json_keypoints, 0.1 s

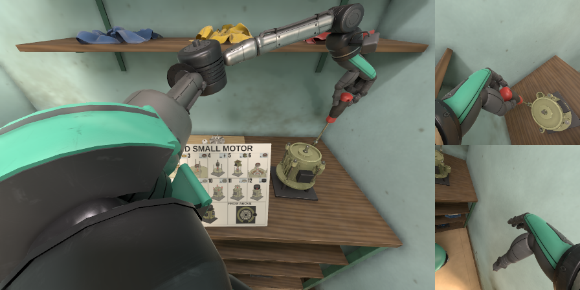R 259 -376 481, 0 0 -100, 99 14 0, 96, tips 15 -12 123, 21 106 124, 4 106 125, -13 107 122, -28 104 102. L 616 241 385, 5 8 -100, -81 59 1, 14, tips 17 -26 124, 16 -66 125, 7 -45 63, -10 -43 56, -22 -42 51. Base. Head 57 39. Camera 49 72 586, 42 65 -63, 84 -55 -1
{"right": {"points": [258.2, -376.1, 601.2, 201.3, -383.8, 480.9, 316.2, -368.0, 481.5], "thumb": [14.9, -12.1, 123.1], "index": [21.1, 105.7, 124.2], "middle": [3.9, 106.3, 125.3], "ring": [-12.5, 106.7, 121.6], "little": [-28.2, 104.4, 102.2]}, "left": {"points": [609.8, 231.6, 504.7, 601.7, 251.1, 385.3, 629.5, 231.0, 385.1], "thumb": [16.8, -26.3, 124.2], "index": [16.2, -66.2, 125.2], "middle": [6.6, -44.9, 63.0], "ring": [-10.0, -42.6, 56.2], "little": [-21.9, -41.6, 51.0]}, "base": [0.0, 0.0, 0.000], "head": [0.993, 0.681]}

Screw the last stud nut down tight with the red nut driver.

{"right": {"points": [258.5, -376.4, 601.0, 201.5, -384.0, 480.8, 316.4, -368.2, 481.2]}, "left": {"points": [613.3, 229.7, 505.3, 610.9, 249.1, 386.5, 621.6, 232.2, 385.2], "thumb": [21.1, -63.8, 107.8], "index": [21.7, -28.5, 106.2], "middle": [6.5, -45.2, 63.4], "ring": [-10.1, -42.7, 56.0], "little": [-21.5, -41.7, 50.9]}, "head": [0.992, 0.681]}
